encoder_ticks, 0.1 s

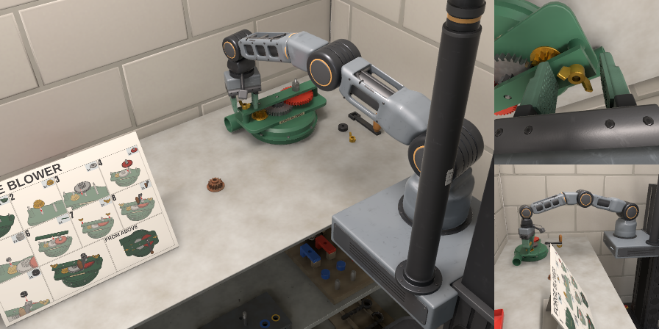R joints -11 67 39 0 74 -150, 684 119 131, 1 0 -100, 32 95 0, 49. Torso joints 583. Base. Camera -552 787 1015, 69 -37 -62, -52 -85 -7
1925,2808,2495,2045,2885,337,49,583,0,0,2048

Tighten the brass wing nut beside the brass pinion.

1925,2809,2495,2045,2886,338,12,583,0,0,2048
